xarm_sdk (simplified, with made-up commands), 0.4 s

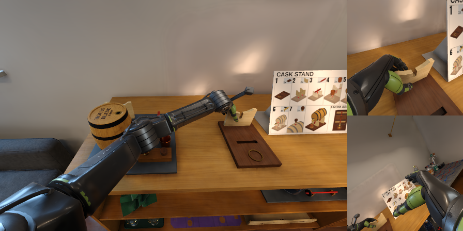R 283 -500 342, 78 60 -16, 61 -68 42, 96, tips 15 -12 123, 21 106 124, 4 106 125, -13 107 122, -28 104 102. L 681 -95 82, 18 -55 -82, -97 -24 -5, 41, tips 15 -19 124, 21 -75 126, 4 -74 125, -13 -71 122, -28 -75 109. Base. Head 18 38. Camera 103 24 487, 74 25 -62, 32 -95 0
right.set_servo_cartesian([283.2, -500.2, 342.1, 111.4, -63.5, 108.2])
right.set_gripper_position(850)
right.move_thumb(14.9, -12.0, 123.1)
right.move_index(21.1, 105.6, 124.2)
right.move_middle(3.9, 106.3, 125.3)
right.move_ring(-12.6, 106.7, 121.6)
right.move_little(-28.2, 104.4, 102.2)
left.set_servo_cartesian([680.7, -94.7, 81.5, -176.6, -34.9, -78.0])
left.set_gripper_position(363)
left.move_thumb(14.8, -18.6, 124.4)
left.move_index(21.4, -75.4, 125.7)
left.move_middle(4.3, -73.7, 125.2)
left.move_ring(-12.5, -71.1, 121.5)
left.move_little(-27.6, -75.3, 109.1)
base.move(0.0, 0.0, 0.0)
head.move(18.4, 38.4)

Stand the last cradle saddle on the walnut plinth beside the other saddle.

left.set_servo_cartesian([681.1, -94.0, 83.2, -176.6, -34.9, -78.0])
left.set_gripper_position(357)
left.move_thumb(14.8, -19.1, 124.2)
left.move_index(20.8, -74.4, 125.8)
left.move_middle(4.3, -74.5, 125.2)
left.move_ring(-12.6, -75.3, 121.6)
left.move_little(-27.2, -77.3, 109.4)
head.move(18.3, 38.4)
